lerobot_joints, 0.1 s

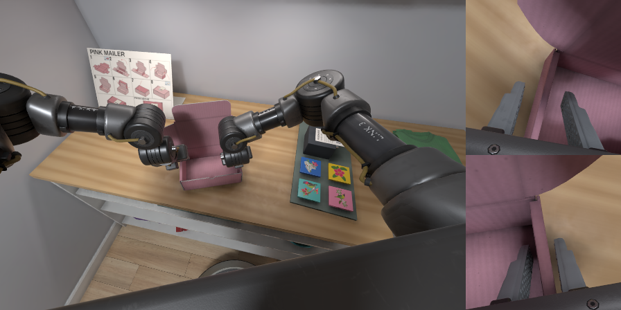R joints 83 7 -116 95 -71 -43 -3, 568 -107 32, 55 -12 -82, 2 -99 16, 26. L joints 92 17 -113 111 -68 -36 6, 546 121 101, 50 -3 -86, 6 -100 7, 43. Torso joints 760. Head -10 53. Camera 119 -13 648, 60 -10 -80, -17 -98 0
{"right_j1.pos": 82.9, "right_j2.pos": 7.0, "right_j3.pos": -116.2, "right_j4.pos": 94.9, "right_j5.pos": -71.3, "right_j6.pos": -42.9, "right_j7.pos": -2.9, "right_grip.pos": 24, "left_j1.pos": 91.8, "left_j2.pos": 17.1, "left_j3.pos": -112.9, "left_j4.pos": 110.9, "left_j5.pos": -67.7, "left_j6.pos": -36.2, "left_j7.pos": 6.4, "left_grip.pos": 39, "t1.pos": 760.0, "pan.pos": -10.0, "tilt.pos": 53.0}

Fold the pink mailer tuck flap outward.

{"right_j1.pos": 80.7, "right_j2.pos": 3.6, "right_j3.pos": -118.5, "right_j4.pos": 90.4, "right_j5.pos": -73.3, "right_j6.pos": -44.8, "right_j7.pos": -1.8, "right_grip.pos": 24, "left_j1.pos": 95.3, "left_j2.pos": 27.9, "left_j3.pos": -104.8, "left_j4.pos": 114.2, "left_j5.pos": -64.5, "left_j6.pos": -21.6, "left_j7.pos": 11.6, "left_grip.pos": 41, "t1.pos": 759.3, "pan.pos": -10.0, "tilt.pos": 53.0}
